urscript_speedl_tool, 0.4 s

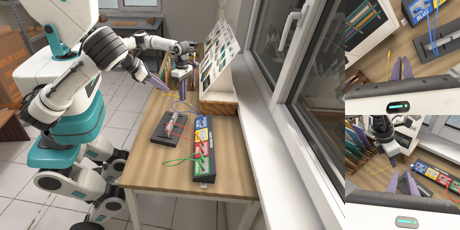R -38 468 820, 68 70 23, 31 1 -95, 26. L 53 582 910, 5 99 -10, -56 -6 -83, 7. Base. Camera 657, 0 61 79, 100 0 0

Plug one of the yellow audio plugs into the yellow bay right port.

speedl(in_tool([0.006, -0.064, 0.048, -0.01, 0.14, 0.00]), a=5) # right
rq_move(204) # right
speedl(in_tool([-0.014, 0.014, -0.019, 0.03, -0.12, -0.68]), a=5) # left
rq_move(255) # left
set_base([0.000, 0.000, 0.000])
